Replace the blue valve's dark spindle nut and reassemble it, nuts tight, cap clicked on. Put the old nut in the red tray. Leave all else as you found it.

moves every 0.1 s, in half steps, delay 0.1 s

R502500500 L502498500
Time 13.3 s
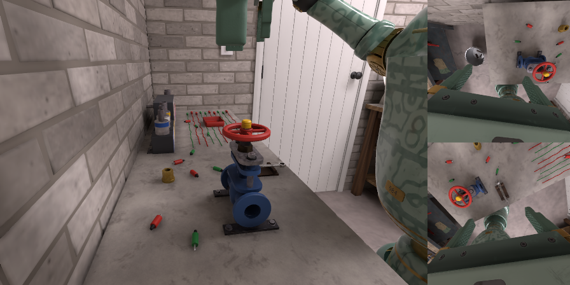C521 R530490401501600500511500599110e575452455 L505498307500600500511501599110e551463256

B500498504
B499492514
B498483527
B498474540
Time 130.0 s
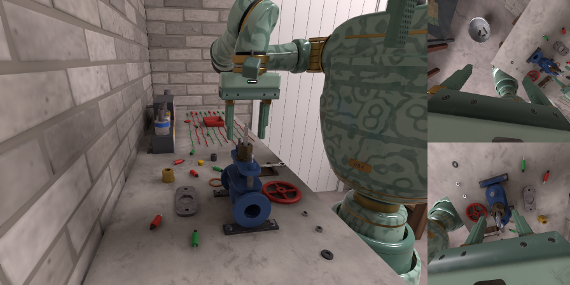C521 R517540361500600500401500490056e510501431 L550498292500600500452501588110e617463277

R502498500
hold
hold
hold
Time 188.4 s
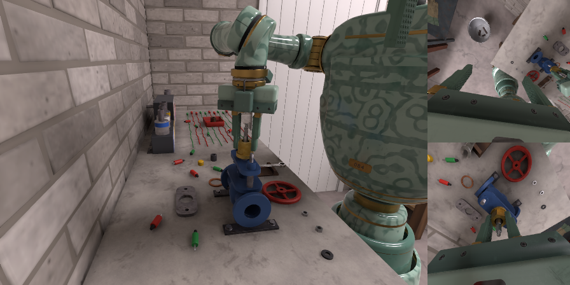C521 R517546360501600501589500454026e510487432 L550498292500600500452500588110e617463277

R500502500498610502500
R500502500498610502500
R500502500498612502500
R500502500500612502500
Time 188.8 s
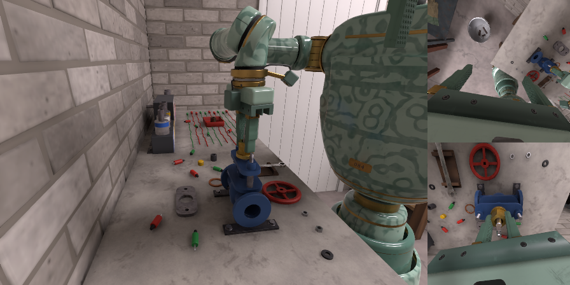C521 R517546360501600500526500403026e510492432 L550498292500600500452500588110e617463277

R500502500500610502500
R498502502500610502500e500532498
R498502502500612502500
R500502502500612502500
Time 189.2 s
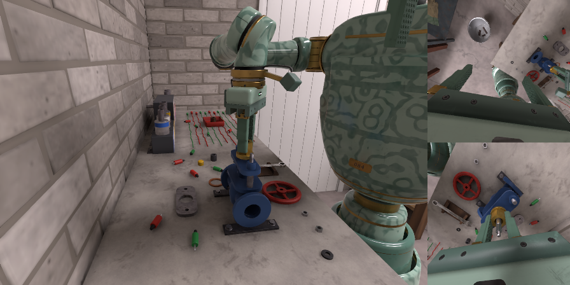C521 R517546360501600500437501422026e510499432 L550498292500600500452500588110e617463277

R500502502500612502500
R500502502500612502500
R500502502500610502500
R500502502500610502500
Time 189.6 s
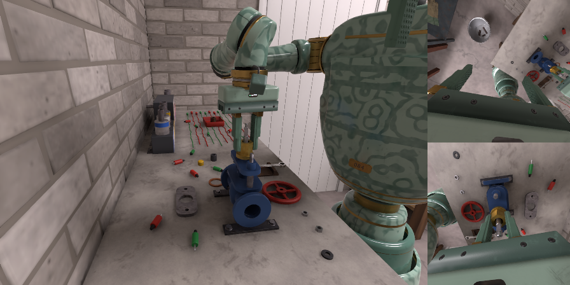C521 R517546360501600500401501485026e510503431 L550498292500600500452500588110e617463277

R500502502500606500500e507536493
R500502502500570500500
hold
R500502502500504500500
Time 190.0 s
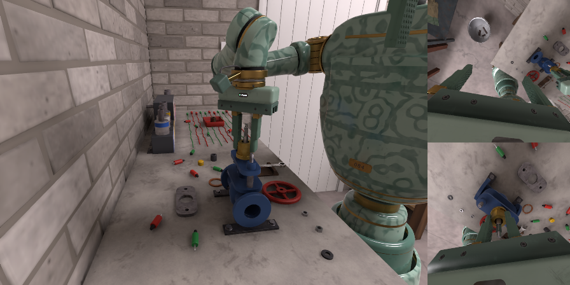C521 R517546361500600500415500553026e511509430 L550498292500600500452500588110e617463277

hold
hold
R500502502500500500516
hold
R500500502
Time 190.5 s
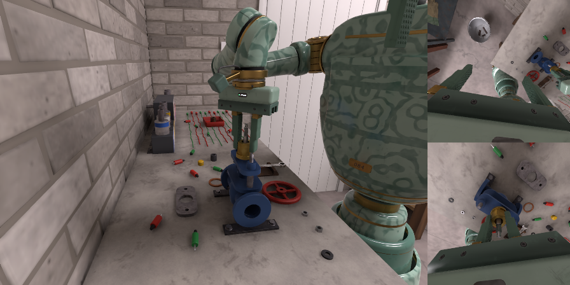C521 R517546361501600500417500555038e511510430 L550498292500600500452500588110e617463277

hold
R502498500500476502500
R502498500500430502500
R500496500500394500500
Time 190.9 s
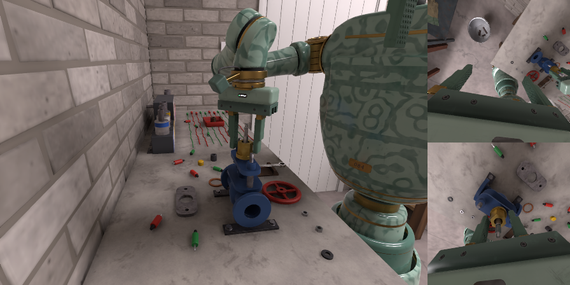C521 R517547361500600500410500543042e511508430 L550498292500600500452500588110e617463277

R500496502502382500500
R500498502502382500500
R502498500500382500500
R502498500500382500500e499478504
